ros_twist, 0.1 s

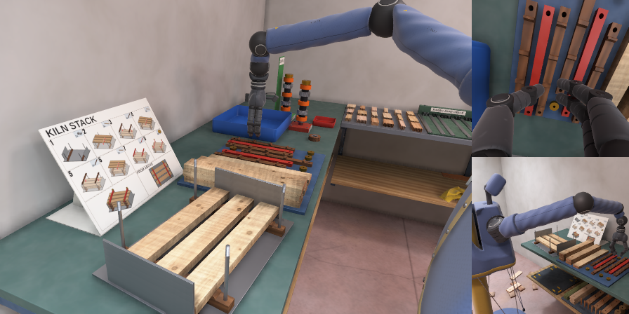R 899 -456 959, -1 0 -100, -45 89 1, 22, tips 0 -23 177, 15 21 178, -15 22 178. Base. Camera 193 617 1372, 55 -74 -39, -79 -61 5

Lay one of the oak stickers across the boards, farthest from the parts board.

twist: {linear: {x: 0.022, y: -0.200, z: -0.019}, angular: {x: -0.01, y: 0.01, z: -0.48}}
gripper: {position: 0.022}
thumb: {thumb_x: 0.000, thumb_y: 0.000, thumb_z: 0.000}
index: {index_x: 0.000, index_y: 0.000, index_z: 0.000}
middle: {middle_x: 0.000, middle_y: 0.000, middle_z: 0.000}
cmd_vel: {linear: {x: 0.000, y: 0.000}, angular: {z: 0.00}}
